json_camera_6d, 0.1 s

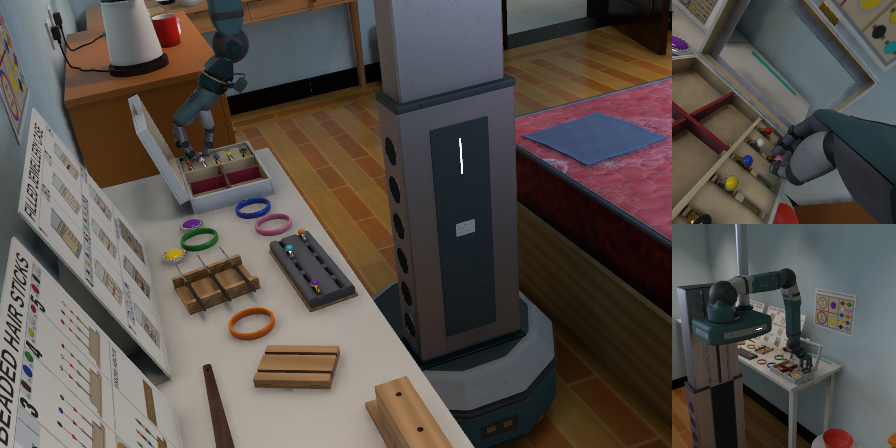R -291 -154 1578, 14 87 47, -94 27 -21, 6, tips 15 37 124, 24 58 125, 7 58 125. Base. Camera 615, -14 -87 -47
{"arm": {"position": [-0.291, -0.154, 1.578], "rotation": [0.309, 0.416, -0.855, -0.941, 0.266, -0.210], "gripper": 0.006, "thumb": [0.015, 0.037, 0.124], "index": [0.024, 0.058, 0.125], "middle": [0.007, 0.058, 0.125]}, "base": [0.000, 0.000, 0.000]}

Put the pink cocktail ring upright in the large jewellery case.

{"arm": {"position": [-0.291, -0.155, 1.578], "rotation": [0.311, 0.412, -0.856, -0.940, 0.267, -0.213], "gripper": 0.000, "thumb": [0.016, 0.041, 0.123], "index": [0.024, 0.055, 0.124], "middle": [0.007, 0.055, 0.124]}, "base": [0.000, 0.000, 0.000]}
